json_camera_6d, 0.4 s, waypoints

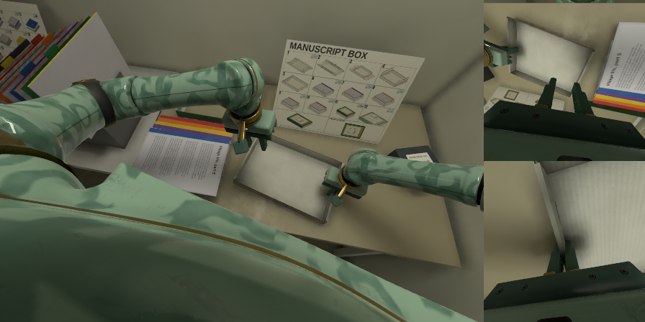R 303 107 689, 0 45 89, -90 -39 20, 6. L 38 -45 541, 22 43 87, -91 -22 34, 32. Base. Camera 1477, 0 -45 -89
{"right": {"position": [0.303, 0.107, 0.689], "rotation": [-0.437, 0.802, -0.407, -0.900, -0.387, 0.202], "gripper": 0.006}, "left": {"position": [0.038, -0.045, 0.541], "rotation": [-0.340, 0.874, -0.347, -0.914, -0.219, 0.343], "gripper": 0.032}, "base": [0.000, 0.000, 0.000]}

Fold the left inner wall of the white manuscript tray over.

{"right": {"position": [0.304, 0.106, 0.684], "rotation": [-0.436, 0.804, -0.405, -0.900, -0.384, 0.206], "gripper": 0.032}, "left": {"position": [0.038, -0.045, 0.541], "rotation": [-0.340, 0.874, -0.347, -0.914, -0.219, 0.343], "gripper": 0.032}, "base": [0.000, 0.000, 0.000]}
